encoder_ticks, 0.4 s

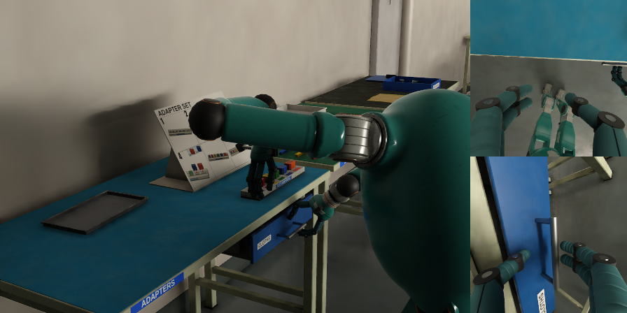R joints 72 42 -84 103 9 -54 -98, 533 -33 692, 65 29 -70, -65 -27 -71, 47, tips 0 -38 147, 12 26 146, -12 26 146. L joints 97 86 -70 132 -82 84 1, 376 242 923, 0 0 -100, 39 -92 0, 50, tips 0 34 145, 12 -33 147, -12 -33 146. Torso joints 426. Base. Camera -880 1238 1481, 78 -56 -28, -59 -81 -2
2865,2530,1098,3216,2150,1431,934,47,0,-38,147,12,26,146,-12,26,146,3149,3032,1253,3549,1114,3001,2057,50,0,34,145,12,-33,147,-12,-33,146,426,0,0,2048

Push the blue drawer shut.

2871,2605,1107,3382,2165,1338,944,36,0,-28,146,12,26,146,-12,26,146,3149,3032,1253,3549,1115,3001,2057,50,0,34,145,12,-33,147,-12,-33,146,425,0,0,2048
